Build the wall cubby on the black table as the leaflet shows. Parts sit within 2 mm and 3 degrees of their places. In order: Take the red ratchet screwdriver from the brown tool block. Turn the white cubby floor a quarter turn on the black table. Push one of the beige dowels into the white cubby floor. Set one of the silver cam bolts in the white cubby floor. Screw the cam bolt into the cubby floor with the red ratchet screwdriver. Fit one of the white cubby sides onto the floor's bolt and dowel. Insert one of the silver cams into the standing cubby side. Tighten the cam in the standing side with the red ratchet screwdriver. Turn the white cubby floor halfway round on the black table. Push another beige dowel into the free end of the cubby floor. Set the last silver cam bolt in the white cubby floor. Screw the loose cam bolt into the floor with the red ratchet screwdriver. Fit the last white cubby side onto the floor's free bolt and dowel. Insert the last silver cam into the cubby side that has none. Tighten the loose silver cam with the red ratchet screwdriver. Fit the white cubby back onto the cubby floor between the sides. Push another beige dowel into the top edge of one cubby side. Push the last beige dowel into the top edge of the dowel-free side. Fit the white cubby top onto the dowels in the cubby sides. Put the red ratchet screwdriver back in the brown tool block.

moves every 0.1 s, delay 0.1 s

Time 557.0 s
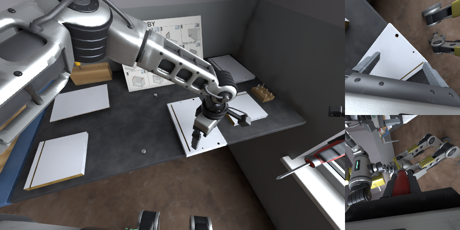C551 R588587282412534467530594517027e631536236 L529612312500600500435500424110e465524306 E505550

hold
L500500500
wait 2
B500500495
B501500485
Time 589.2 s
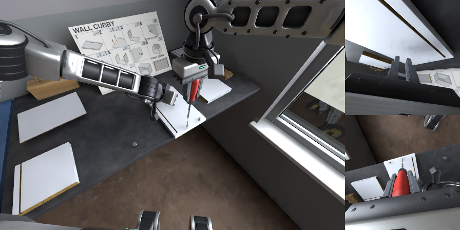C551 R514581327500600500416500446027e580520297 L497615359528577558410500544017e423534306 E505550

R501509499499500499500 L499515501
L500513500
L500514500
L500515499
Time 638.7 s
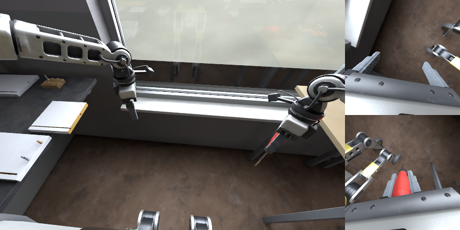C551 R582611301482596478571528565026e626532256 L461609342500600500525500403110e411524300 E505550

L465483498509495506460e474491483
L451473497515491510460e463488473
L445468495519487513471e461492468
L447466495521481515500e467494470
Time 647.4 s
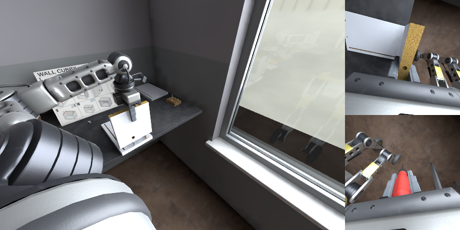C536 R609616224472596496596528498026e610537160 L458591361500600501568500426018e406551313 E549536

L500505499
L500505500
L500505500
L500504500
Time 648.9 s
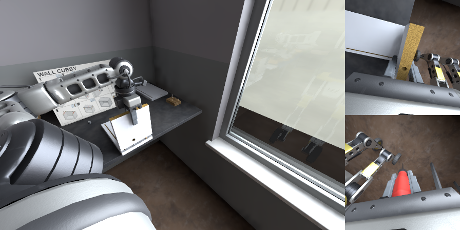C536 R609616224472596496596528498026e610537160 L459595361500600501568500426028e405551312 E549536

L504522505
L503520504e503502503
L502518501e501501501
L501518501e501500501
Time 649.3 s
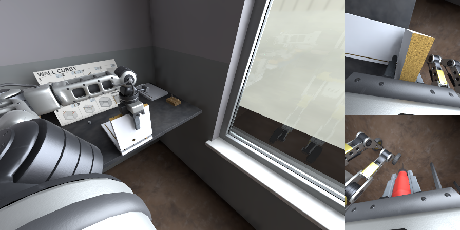C536 R609616224472596496596528498026e610537160 L460603362500600500568500426028e406550314 E549536

L500522500
L500523500
L500522500
hold
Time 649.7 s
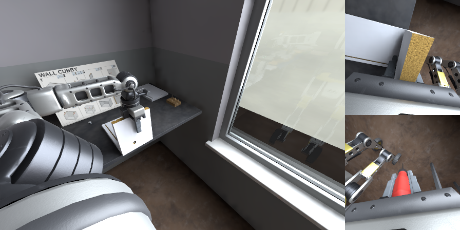C536 R609617224472596497596528498026e610538161 L460607363501600501568501426028e407550315 E549536

hold
L499510500
L499497500
L500479501
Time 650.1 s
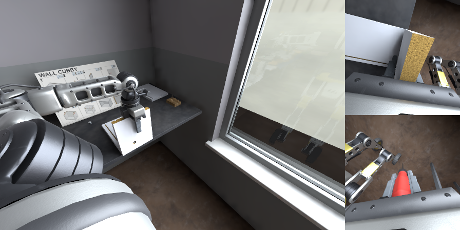C536 R609617224472596497596528498026e610538161 L460607363500600500568500426028e407550315 E549536

L501459500e502501502
L501450499e503500504
L501451497500500499500
L507461480498500493500e496498495
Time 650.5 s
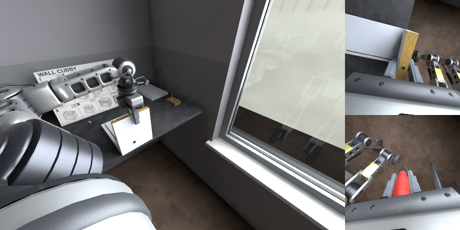C536 R609616224472596496596528498026e610538160 L460595363500600501568500426028e407550315 E549536

L511473459496499486497e486503479
L502489445493498480500e473507455
L488502443491497478500e468512435
L470513455490496482500e471507428
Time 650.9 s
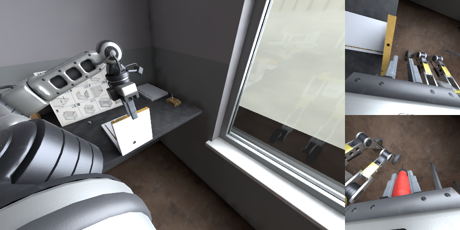C536 R609617224472596496596528498026e610538160 L463581348518598496567485428025e401552306 E549536

L456521470490496489500e480502435
L446529483490494497500e487490449
L442533491491492504500e493485467
L440537496492491512500e496485482
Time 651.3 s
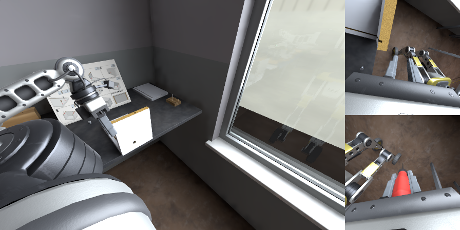C536 R609616224472596496596528498026e610538160 L446589334536592486568464436025e393552279 E549536

L440539500493489517500e498488493
L441542501493486523500e499488502
L446544501494485528500e500489510
L459538500495486527500e501492515
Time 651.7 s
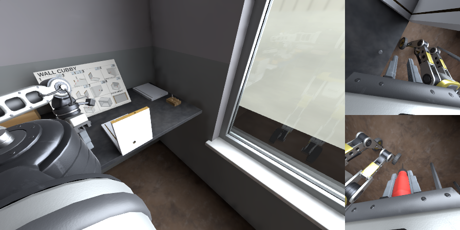C536 R609616224472596496596528498026e610538160 L424603333522596480581471450025e392546275 E549536

L474528499497489522500
L487515500499494513500
hold
hold
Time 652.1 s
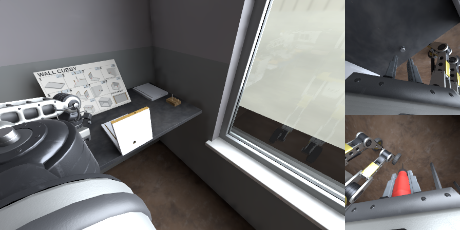C536 R609616224472596496596528498026e610538160 L408617332492596474595499468025e392544280 E549536

L501500500500500500500
L500502500
L500511500
L500520500
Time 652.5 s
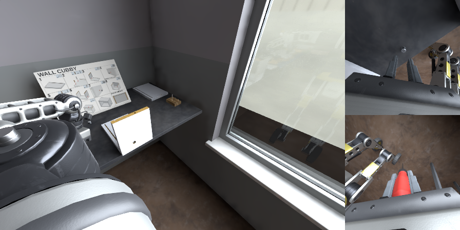C536 R609616224472596496596528498026e610538160 L408618332491596474595500468025e392544281 E549536

L500521501
L500517501
L501513500e501506503
L501512500e501507502
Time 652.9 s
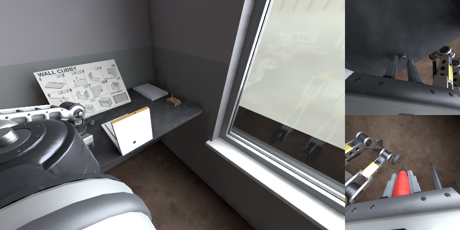C536 R609616224472596496596528498026e610538160 L408626332491596474595500468025e393545283 E549536

L500507500
hold
hold
L500500500500500500475
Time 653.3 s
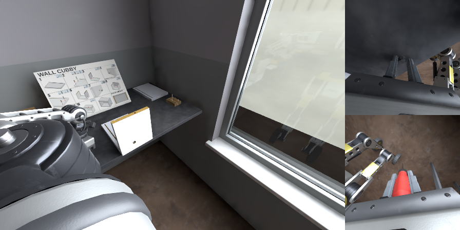C536 R609616224472596496596528498026e610538160 L408629332491596474595500468025e393547284 E549536

hold
hold
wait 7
L500492500
L500483500
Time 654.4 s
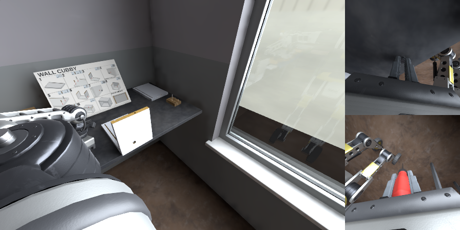C536 R609616224472596496596528498026e610538160 L408629332491596474595500468012e393547284 E549536

L500475500
L500472500e498493492
L501481500e499497495
hold
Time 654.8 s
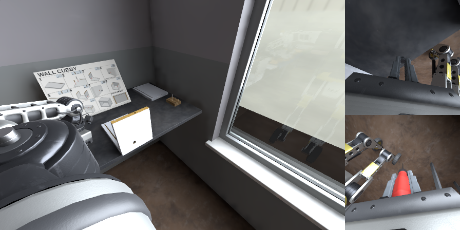C536 R609616224472596496596528498026e610538160 L408619332491596474595500468012e392544281 E549536

L500500500
hold
B500500501
B500500506
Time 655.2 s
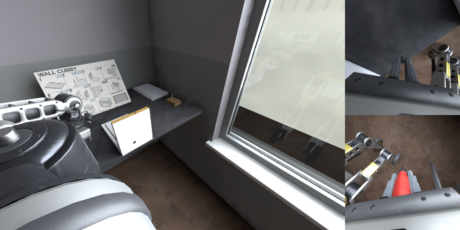C536 R609617224472596496596528498026e610538160 L409618332491596474595500468012e392544281 E549536

B500500517
B500500530
L499500500 B500500542
R500500501 B501500552
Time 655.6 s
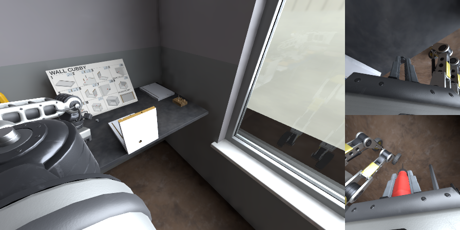C536 R609617224472596496596528498026e610538160 L409618332491596474595500468012e392544281 E549536

L499500499 B501500560
R500500501 B501500568
B501500574
B502500577
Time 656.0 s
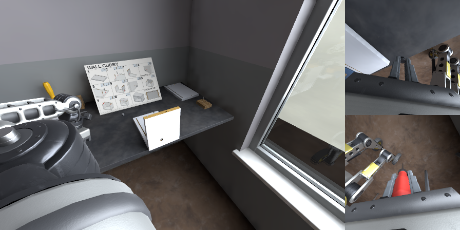C536 R609617224472596496596528498026e608538158 L408618332491596474595500468012e394544283 E549536

B502500579
L500500500 B501500578
B501500576
R500499500 B501500571
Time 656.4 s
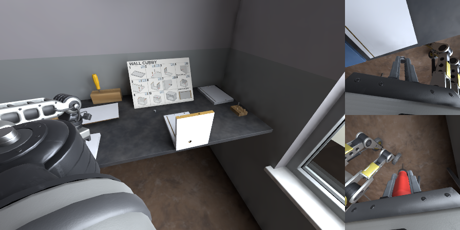C536 R609617224472596496596528498026e608538158 L408618332491596474595500468012e394544283 E549536

B501500564
B501500555
B501500546
L501500501 B501500535
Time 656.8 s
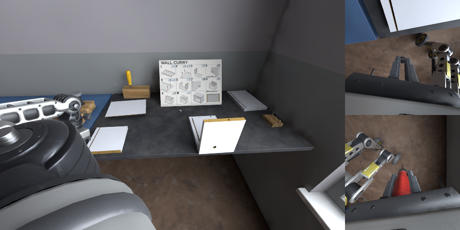C536 R610617224472596496596528498026e609538159 L408618332491596474595500468012e393544282 E549536

R500500499 B500500523
B500500511
L501500500
R500500499
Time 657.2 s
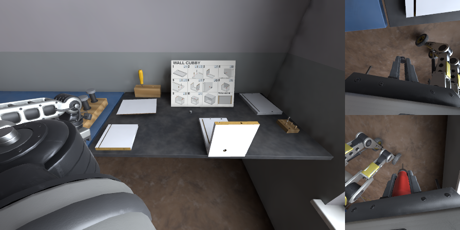C536 R609617224472596496596528498026e610538161 L408618332491596474595500468012e392544281 E549536

hold
hold
hold
L516496505498506496500
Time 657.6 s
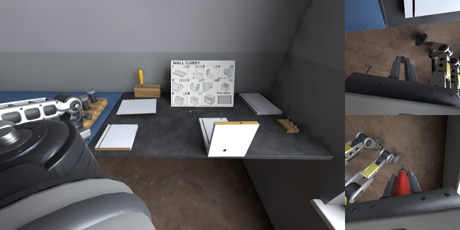C536 R609617224472596496596528498026e610538160 L409618332491596474595500468012e392544281 E549536

L534491510495512491500
L551487514492517487500e508504533
L561485515491520484500e513508541
L567484512490522481500e517508544
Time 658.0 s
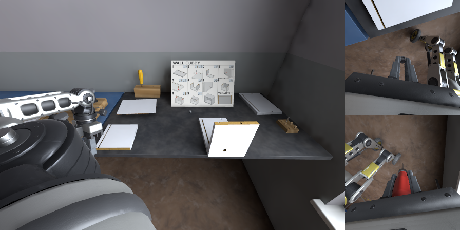C536 R609617224472596496596528498026e610538160 L425614337499595467586484451012e394544289 E549536

L568484507488521479500e520504544
L568484502488520477500e522502541
L569484498487520475500
L569483494487518472500
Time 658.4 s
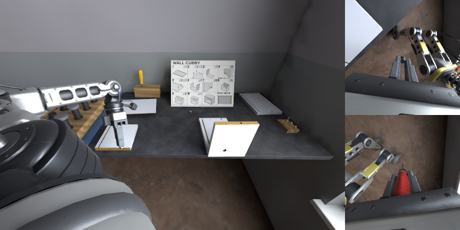C536 R609617224472596496596528498026e610538160 L453607340515585450557451434012e402546308 E549536

L569482490486516471500
L568481485485514469500
L568480481484512467500
L566478479483509465500
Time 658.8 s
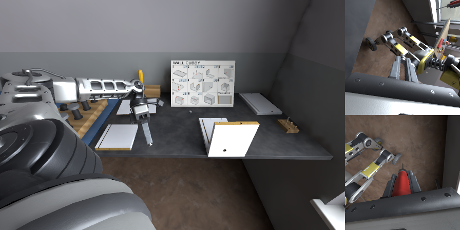C536 R609617224472596496596528498026e610538160 L483599335533562429512422438012e415543324 E549536

L563477478482505464500
L559476477481501464500
L556476478480497464500
L551476480480494464500
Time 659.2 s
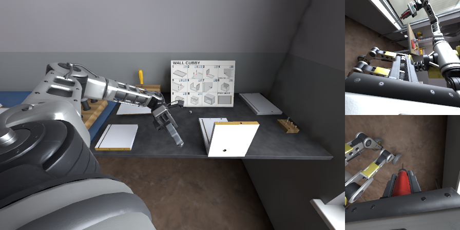C536 R609617224472596496596528498026e610538160 L506590327547525416470414458012e430542335 E549536

L547477484480490465500
L542478487479486468500
L538480490478483470500
L535483495478480473500
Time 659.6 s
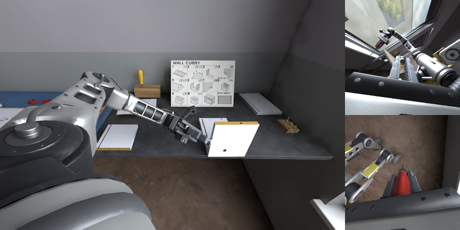C536 R609617224472596496596528498026e610538160 L529579320558468425430433475012e443549341 E549536

L532486500477478475500e527533498
L528490504476476478500e528534495
L525495508475474481500e527537491
L522501512474472485500e525539486
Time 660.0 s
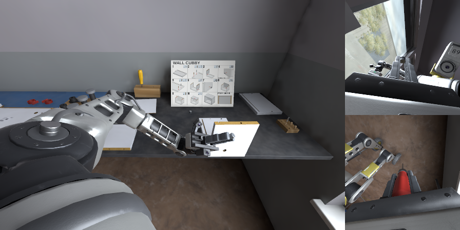C536 R609617224472596496596528498026e610538160 L542574320558427463418451469012e455563340 E549536

L520507515472471489500e524540482
L518515518471471493500
L515522520470472496500
L512530521469473500500e515539469
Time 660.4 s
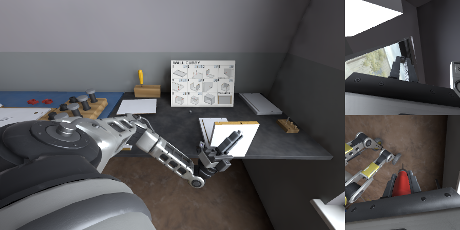C536 R609617224472596496596528498026e610538160 L550577325550414511425450457012e466580333 E549536

L510537520468474504500e512537467
L507545519467476507500e511531468
L505550518466479509500e511525470
L503556515465482512500e508520473
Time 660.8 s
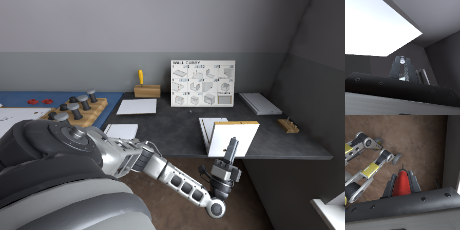C536 R609617224472596496596528498026e610538160 L554595335536439571447424462012e472595320 E549536

L502559511465485513500e506516476
L501551507470489512500e504512482
L500538504477493509500e502508488
L500521502487497505500e501504494
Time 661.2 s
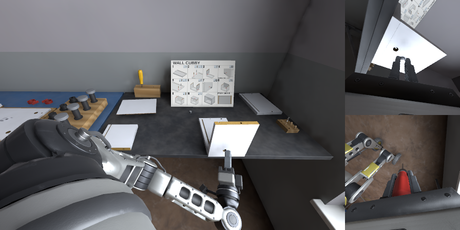C536 R609617224472596496596528498026e610538160 L555615339527479594464407490012e476603310 E549536

L500507501
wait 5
L500499500
hold
hold
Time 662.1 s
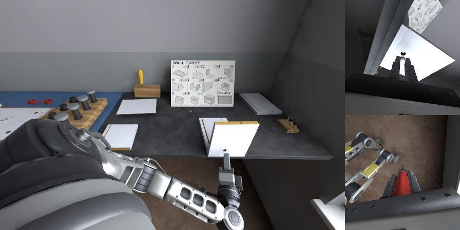C536 R609617224472596496596528498026e610538160 L555620339525491597468405500012e476603308 E549536

hold
L501499506500499500500
L502499511
L502499511
L500500508
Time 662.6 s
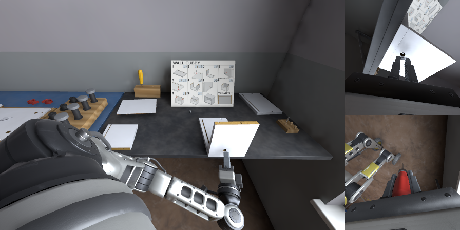C536 R609617224472596496596528498026e610538160 L555620341524491597468405499012e476603309 E549536

L500500506
L500500505
L500500504
L499500505
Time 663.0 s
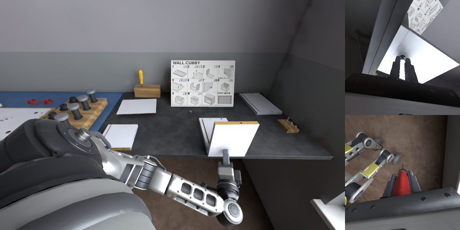C536 R609617224472596496596528498026e610538160 L555620344524491597468405499012e476602310 E549536

L500500506
L500500506
hold
hold
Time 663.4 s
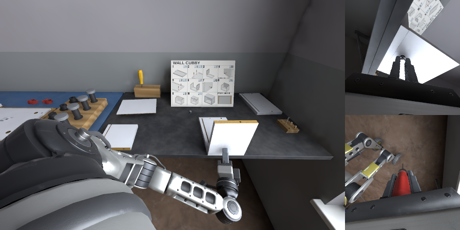C536 R609617224472596496596528498026e610538160 L555620346524491597468405499012e475602310 E549536

hold
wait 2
L500499501
hold
hold
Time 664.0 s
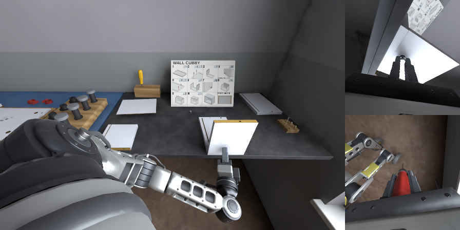C536 R609617224472596496596528498026e610538160 L555620347524491597468405499012e475602311 E549536

L499501501
hold
hold
L500501501
hold
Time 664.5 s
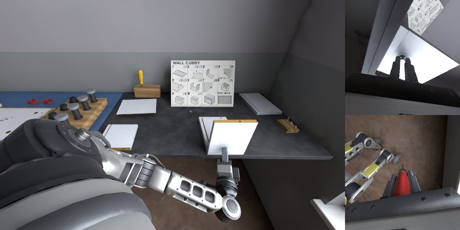C536 R609617224472596496596528498026e610538160 L555620347524491597468405499012e475602311 E549536

L501501501
hold
L501500501
L501499502
hold
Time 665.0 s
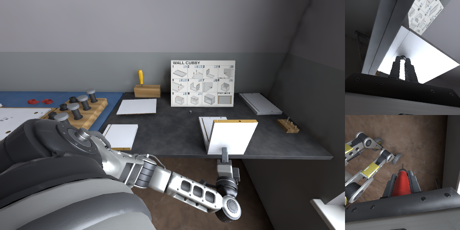C536 R609617224472596496596528498026e610538160 L555620347524491597468405499012e475602311 E549536

hold
L500499501
L499499501
hold
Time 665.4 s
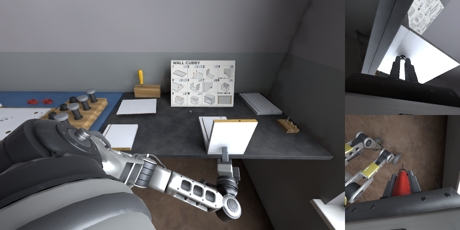C536 R609617224472596496596528498026e610538160 L555620348524491597468405499012e476602311 E549536

L499500501
L499501502
L500501503
L500501503
L500500502
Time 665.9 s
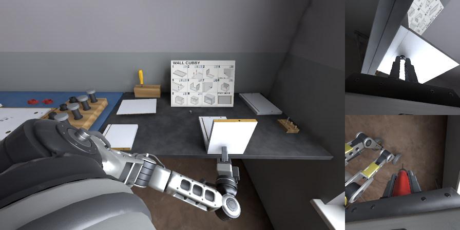C536 R609617224472596496596528498026e610538160 L555620348524491597468405499012e475602311 E549536

hold
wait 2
L499500499
L499501498
L499501498
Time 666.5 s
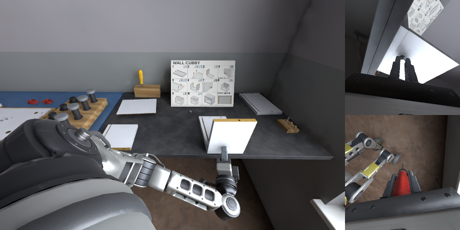C536 R609617224472596496596528498026e610538160 L555620348524491597468405499012e475602311 E549536

hold
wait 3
L500500502
L500501503
L500500504
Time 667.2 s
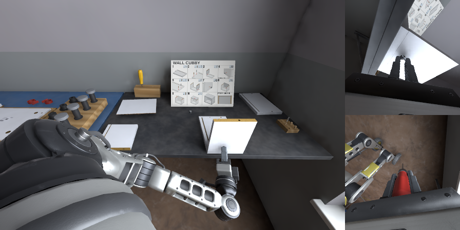C536 R609617224472596496596528498026e610538160 L555620348524491597468405499012e475602311 E549536

L500500504
L500500504
L500500505
hold
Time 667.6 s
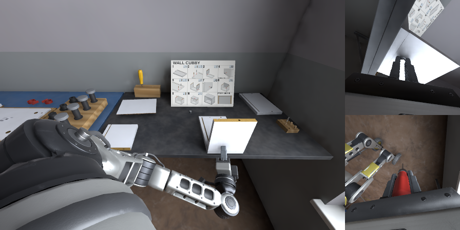C536 R609617224472596496596528498026e610538160 L555620350524491597468405499012e475602311 E549536

hold
hold
R491502516506507505500 L500500501500500500513
R482505534512514510500 L500500499
